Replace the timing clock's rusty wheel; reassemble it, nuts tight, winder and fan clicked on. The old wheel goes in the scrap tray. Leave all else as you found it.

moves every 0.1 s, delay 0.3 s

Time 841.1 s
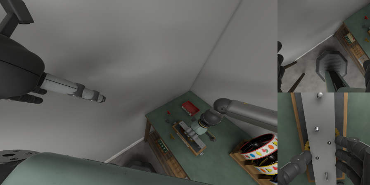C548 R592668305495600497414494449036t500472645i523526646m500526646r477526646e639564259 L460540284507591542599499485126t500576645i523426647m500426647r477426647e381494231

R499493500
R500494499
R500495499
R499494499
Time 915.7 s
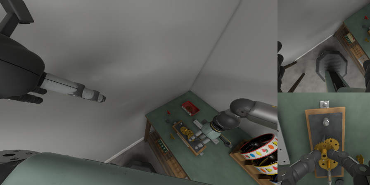C548 R599656297499600500414499449008t500487645i523588641m500512646r477583643e644556246 L460540284507591542599500485126t500576645i523426647m500426647r477426647e381494231

R499503499
hold
hold
R500505499
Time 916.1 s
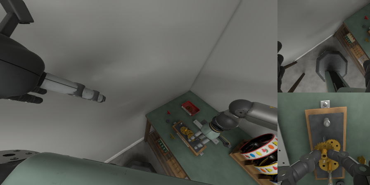C548 R599658297499600500414499449008t500487645i523588641m500512646r477583643e644557247 L460540284507591542599500485126t500576645i523426647m500426647r477426647e381494231

R500511499e499501504
R499514499e498502506
R499516500e498505506
R499516499e499506504
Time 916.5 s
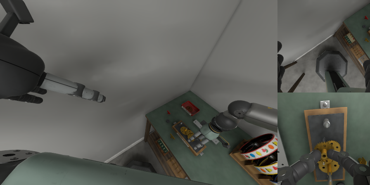C548 R599661297499600500414499449008t500487645i523588641m500512646r477583643e643557248 L460540284507591542599499485126t500576645i523426647m500426647r477426647e381494231

R500515499t500504499m500495498e499504504
R500511499t500501499m500498499
R499508499t500499500m500501500
hold
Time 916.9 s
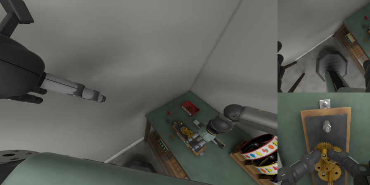C548 R599668297499600500414499449008t500487645i523588641m500512646r477583643e643559250 L460540284507591542599499485126t500576645i523426647m500426647r477426647e381494231

Rt500499500m500501500
Rt500498500m500501500
Rt500496500m500503500
Rt500491500i500505497m500506500r500507496
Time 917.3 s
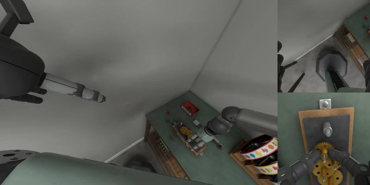C548 R599670297499600500414499449010t500486645i523588641m500514647r477583643e642560251 L460540284507591542599499485126t500576645i523426647m500426647r477426647e381494231

Rt500491500i500509493r500512493
Rt500495500r500513491
Ri500507494r500512492
Ri500508494r500509493
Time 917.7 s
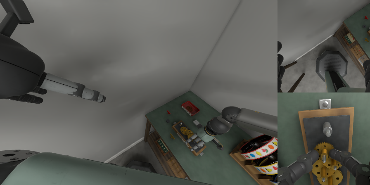C548 R599671297499600500414499449021t500480645i523591638m500518647r477588640e642560251 L460540284507591542599499485126t500576645i523426647m500426647r477426647e381494231

Rt500499501i500505496m500502501r500505496
Rt500487504i500497502m500514503r500495503
Rt500472505i500485510m500533504r500489507
Rt500457502i500477514m500542501r500484510
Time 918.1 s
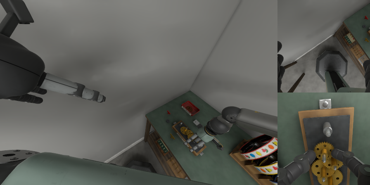C548 R599671297499600500414499449025t500478645i523600631m500520647r477599632e642560251 L460540284507591542599499485126t500576645i523426647m500426647r477426647e381494231

Rt500459498i500479512m500541497r500487508
Rm500527495r500492503
Rt500481495i500493503
Rr500502498
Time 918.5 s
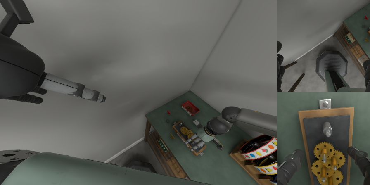C548 R599671297499600500414499449086t500449650i523584642m500554651r477583644e642560251 L460540284507591542599499485126t500576645i523426647m500426647r477426647e381494231

Rr500504497
R500495500t500500499i500496500m500497500r500497498
R500485500t500505499i500493500m500493500r500493498
R503479501t500509499i500491500m500490500r500490498
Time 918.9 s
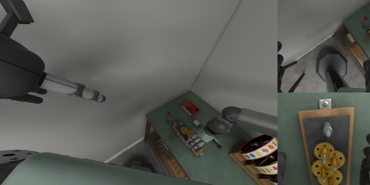C548 R599671297499600500414499449126t500426646i523574646m500573646r477574648e642560251 L460540284507591542599500485126t500576645i523426647m500426647r477426647e381494231

R507479503500500501500t500510499i500490500m500489500r500492498
R514484508t500509499i500490500m500489500r500493499
R521491513499500501500t500508500i500489500m500489500r500491500
R527498517t500507500i500489500m500489500r500490500
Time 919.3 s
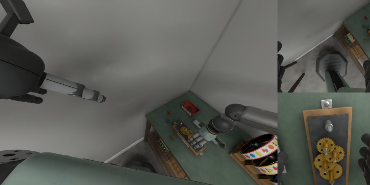C548 R600664297499600500414499449115t500432645i523566647m500565647r477565647e643558249 L460540284507591542599499485126t500576645i523426647m500426647r477426647e381494231

R534506521499500501500t500506500i500488500m500489500r500489500
R536512521t500507500i500488500m500488500r500489500
R534516520500500501500t500507500i500488500m500488500r500488500
R529517517500500501500t500508500i500488500m500488500r500488500
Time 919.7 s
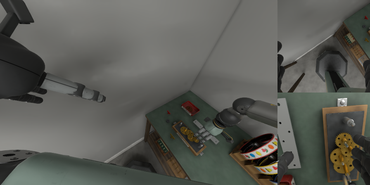C548 R610662304497600499414497449093t500441645i523553647m500552647r477555647e644557247 L460540284507591542599499485126t500576645i523426647m500426647r477426647e381494231

R524516513t500509500i500495500m500495500r500488500
R517514510t500510500i500495500m500495500r500495500
R511513507500500500500t500510500i500496500r500495500e495503513
R506510504t500510500 Le501500499
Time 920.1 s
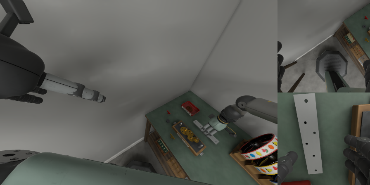C548 R625670313495600498414495449070t500449645i523539647m500537647r477539647e641559253 L460540284507591542599500485126t500576645i523426647m500426647r477426647e381494231

R502504501t500501500i500499500r500499500
Rt500502500i500497500m500497500r500497500
Ri500499500m500499500r500499500
R499499499t500505500
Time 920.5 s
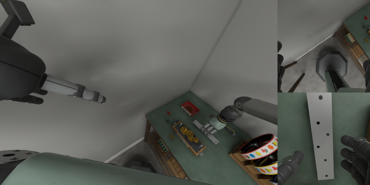C548 R629674315495600498414494449059t500459645i523535647m500535647r477535647e640561256 L460540284507591542599500485126t500576645i523426647m500426647r477426647e381494230

hold
Rt500501500
Rt500504499i500498499m500498499r500498499
Rt500502500i500500499m500501500r500500499
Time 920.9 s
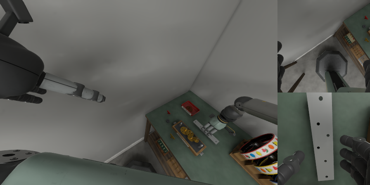C548 R629674316495600498414494449055t500461645i523534647m500534647r477534647e640561256 L460540284507591542599500485126t500576645i523426647m500426647r477426647e381494231

Ri500501500m500501500r500501500
Rt500501500
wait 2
R499506499
R499513499500501500500e497503507
R499516499
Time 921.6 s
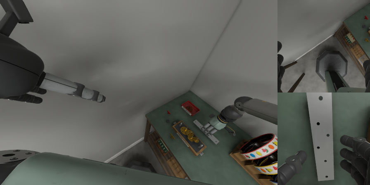C548 R629674316495600498414494449053t500464645i523535647m500534647r477535647e640561256 L460540284507591542599500485126t500576645i523426647m500426647r477426647e381494231

R499514500t500502500i500498500m500498500r500498500
R499512499t500505500i500495500m500495500r500495500
R499508499t500509500i500491500m500491500r500491500
R500503499t500511500i500489500m500489500r500489500
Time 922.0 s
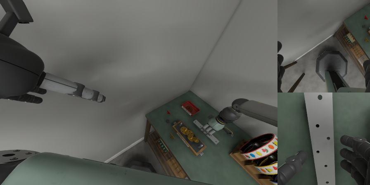C548 R628680316495600498414494450053t500464645i523535647m500534647r477535647e639563258 L460540284507591542599500485126t500576645i523426647m500426647r477426647e381494231

R500500499i500492500m500493500r500492500
Rt500504499i500499500m500499500r500499500
Rt500506498i500499499m500499499r500499499
Rt500507497m500498499
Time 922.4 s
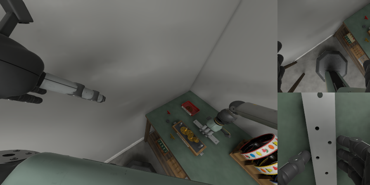C548 R628683315495600498414494450037t500471645i523526647m500526647r477526647e639564259 L460540284507591542599500485126t500576645i523426647m500426647r477426647e381494231

Rt500509498i500495499m500494499r500495499
R499498499m500494499r500494499
R498492499
R495484498r500495499
R487478497r500496499
